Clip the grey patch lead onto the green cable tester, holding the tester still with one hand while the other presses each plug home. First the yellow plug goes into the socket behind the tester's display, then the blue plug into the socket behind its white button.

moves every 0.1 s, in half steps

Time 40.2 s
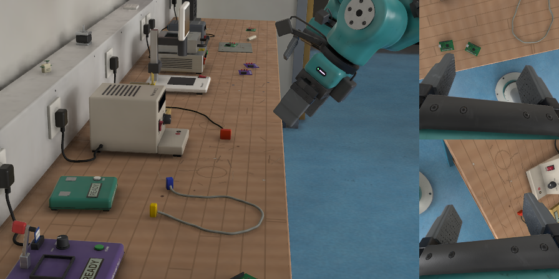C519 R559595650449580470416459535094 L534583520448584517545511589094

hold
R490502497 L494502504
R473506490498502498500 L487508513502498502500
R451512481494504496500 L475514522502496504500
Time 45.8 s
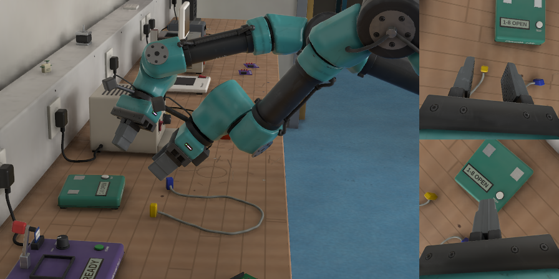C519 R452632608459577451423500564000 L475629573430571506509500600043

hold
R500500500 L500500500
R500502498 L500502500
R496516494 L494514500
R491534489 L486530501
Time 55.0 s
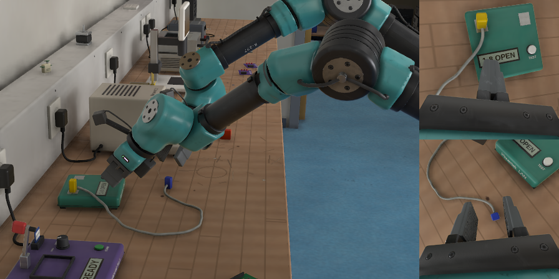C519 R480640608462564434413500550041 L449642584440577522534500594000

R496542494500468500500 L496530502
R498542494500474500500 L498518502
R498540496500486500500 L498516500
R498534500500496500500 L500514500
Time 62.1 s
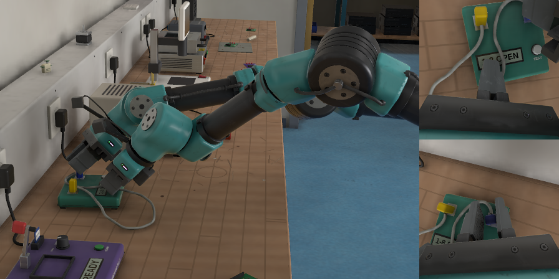C519 R427643604428564472464500593025 L448645585439576522534500594000

L504480496
R500498500 L508462496500500500516
R502484500 L513454491
R506466500500500498507 L519450487500500500540
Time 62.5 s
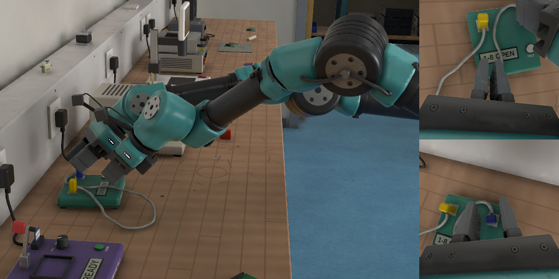C519 R427640604428564472464500593035 L450637583439576522534500594012

R512448505 L527450480500500500540
R521438513500498500529 L535454478500500500540
R536432524 L538458474500500500540
R548438531500500500536 L536468474500500500540
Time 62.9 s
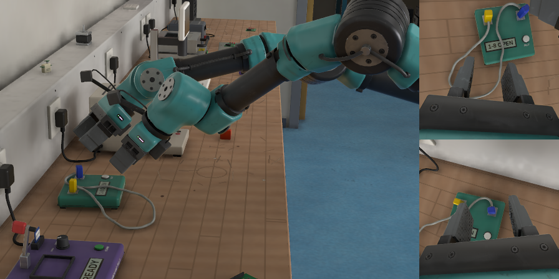C519 R433627608428564472464500593060 L458627578439576522534500594048

R552448537 L533474476500500500540
R548462535502500498520 L529480480500500498532
R540472528 L523486485
R529484518500500500500 L515494491
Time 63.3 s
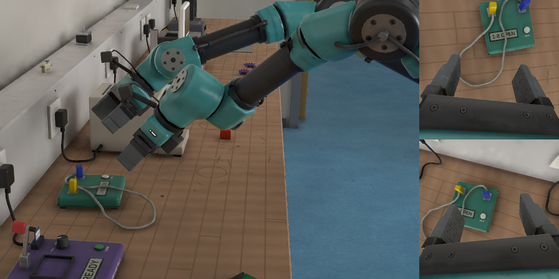C519 R443619614429564473464500593085 L464623574440577522533500594084

R515494509 L508496496
hold
hold
hold
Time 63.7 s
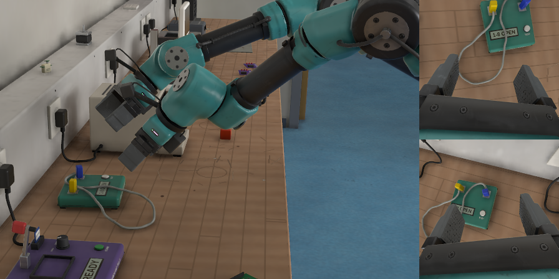C519 R444618615428564473464500593085 L464623574440577522533500594084

hold
hold
hold
hold
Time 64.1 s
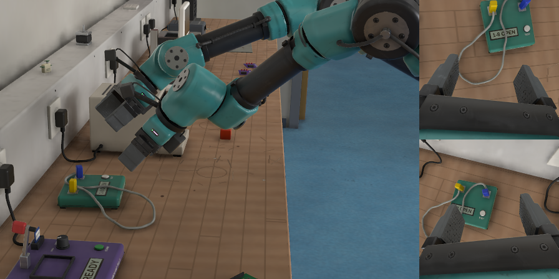C519 R444618615428564473464500593085 L464623574440577522533500594084

done
